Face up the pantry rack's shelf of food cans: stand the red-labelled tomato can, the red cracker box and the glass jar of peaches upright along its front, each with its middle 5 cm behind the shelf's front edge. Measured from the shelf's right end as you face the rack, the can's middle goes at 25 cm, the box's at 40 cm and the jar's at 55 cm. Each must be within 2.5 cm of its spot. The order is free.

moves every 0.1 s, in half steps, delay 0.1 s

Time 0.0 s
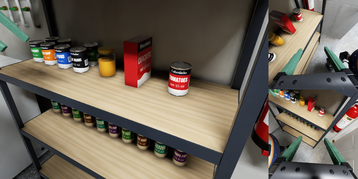C529 R492515256517562576598487488080e489526158 L429525353566575499499500400080e337530350

hold
L505508514502494499500
L514522538502486496500
L524534561503478492500
L530544577505472488500
L532550589507468486500
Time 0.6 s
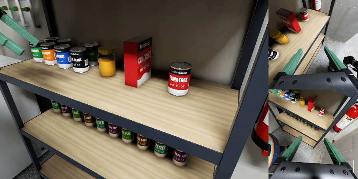C529 R492515256517562576598487488080e489526158 L433530363569572509511501401080e336531348

L532550592507466486500e496508490
L529548591507466486500e500508497
L526546594507466486500e503506503
L524540598507466486500e509502513
L526532602508466485500e518502524
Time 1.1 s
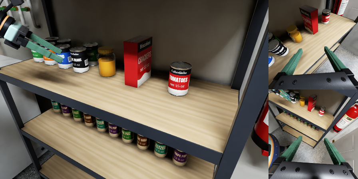C529 R492515256517562576598487488080e489526158 L441544388571562534541503409080e335533346

L528518603507468486500e527502537
L531504603502472487500e541498550
L535498595502476490500
L539498575500484494500
L536500551500492497500
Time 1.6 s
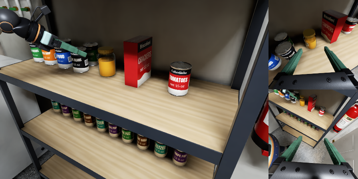C529 R492515256518562576598487488080e489526158 L449547413566554552562500422080e343532356

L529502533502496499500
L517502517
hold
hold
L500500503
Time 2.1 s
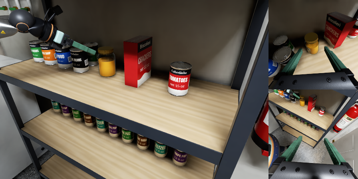C529 R492515256518562576598487488080e489526158 L455548420565553554564500423080e350530363

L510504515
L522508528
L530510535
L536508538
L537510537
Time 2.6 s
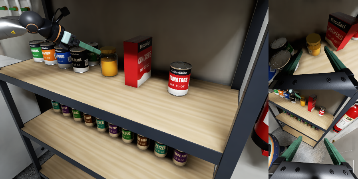C529 R492515256517562576598487488080e489526158 L460549426565553554564500423080e354528366

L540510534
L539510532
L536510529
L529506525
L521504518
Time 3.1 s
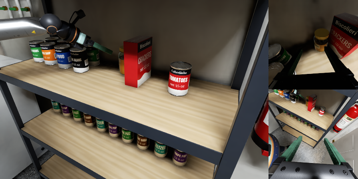C529 R492515256518562576598487488080e489526158 L470552435565553554564500423080e365523372

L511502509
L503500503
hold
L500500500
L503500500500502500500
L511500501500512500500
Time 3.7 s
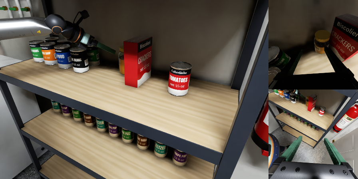C529 R492515256518562576598487488080e489526158 L472552436565553554564500423080e368522374

L523498502500522500500
L527498503500526500500
L528496502500528500500
L528496502500530500500
L530496501500530500500
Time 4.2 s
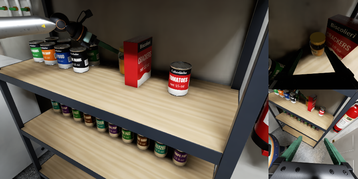C529 R492515256518562576598487488080e489526158 L479552437576553537544500410080e374521376

L528496499500530500500
L528498499500528500500
L534498505500520497500
L539502508500512500500
L542506509500506500500
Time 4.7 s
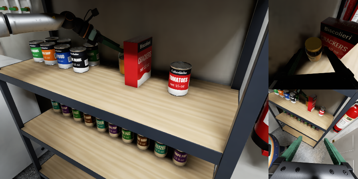C529 R492515256518562576598487488080e489526158 L487551438582553521525499403080e382518378

L542508509
L536508508e541488501
L528506505
L514502504
hold
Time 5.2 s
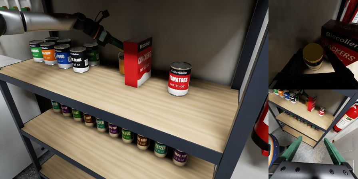C529 R492515256518562576598487488080e489526157 L496553440583553520524500403080e394515379

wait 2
L500500500
L500500500500500500460
L500500500500500500460
L500500500500500500460
L500500500500500500460
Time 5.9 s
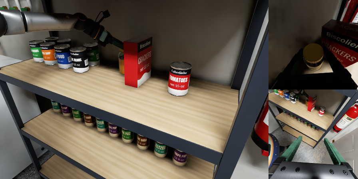C529 R492515256517562576598487488080e489526157 L496553440583553520524500403067e395516379

L499498498500500500490
L489486491500498500490
L476474481500498500490
L454468466502496499500
L437476449502494499500
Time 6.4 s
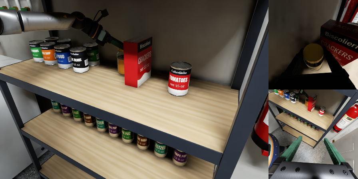C529 R492515256517562576598487488080e489526157 L494551438582553521525500403067e390515379

L429486440500494497500
L431492436499494498500
L431494433499492498500
L432494432500490497500e416530459
L432496432502490499500e424528455
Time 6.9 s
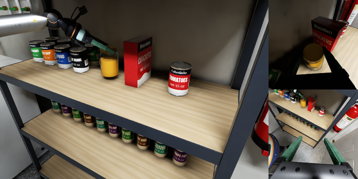C529 R492515256517562576598487488080e489526158 L474549421580553527532500405067e360524370

L434494433500490500500e428522451
L434498430500490500500e433516447
L437496433500488497500e436520442
L442500436499488498500
L449502444500490500500
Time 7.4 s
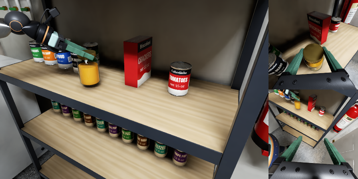C529 R492515256517562576598487488080e489526157 L456549403577553536543500410067e342530355

L463512458500494500500
L476516473500496500500
L489510488
L496500495
hold
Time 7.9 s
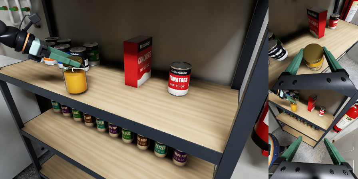C529 R492515256517562576598487488080e489526157 L449552395575553540547500412067e337531349

hold
hold
L500502500
L500506500
L499510498
L499510498
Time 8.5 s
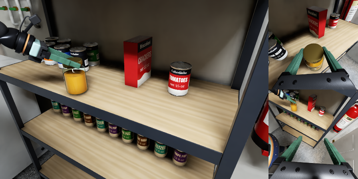C529 R492515256517562576598487488080e489526157 L449553395575553540547500412067e337531349

L499498498
hold
hold
hold
hold
hold
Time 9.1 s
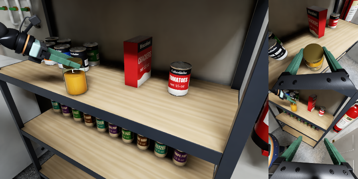C529 R492515256517562576598487488080e489526157 L448553395575553540547500412067e336531348

L502500499500500500513
hold
hold
hold
L497498500
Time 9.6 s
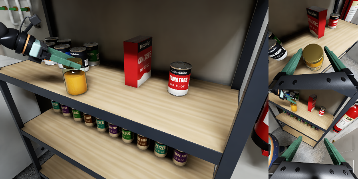C529 R492515256517562576598487488080e489526157 L449553395575553540547500412080e337531349

L492480497
L486460491
L491458487503500500500
L502466485504500499500
L535482480507500499500
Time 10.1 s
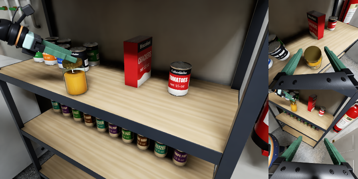C529 R492515256517562576598487488080e489526157 L447544392575552540547501412080e336530348

L566494472510500499500
L589504471510500502500e570494577
L595510475505498506500
L601514476500494506500
L598520476495492507500
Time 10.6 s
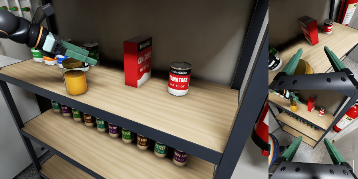C529 R492515256518562576598487488080e489526157 L467545386573552544547507412080e350527363

L598522476494490508500
L597526477492490507500
L598526476490488506500
L597524477490488506500
L598522478490488506500e632468502
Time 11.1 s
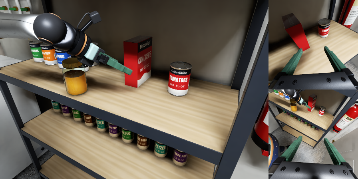C529 R492515256518562576598487488080e489526157 L496553379564561547556504418080e392515379

L598522478491488505500e628474489
L598520481490486504500e618478480
L596524485490488504500
L587520499494490502500
L570518513496494501500
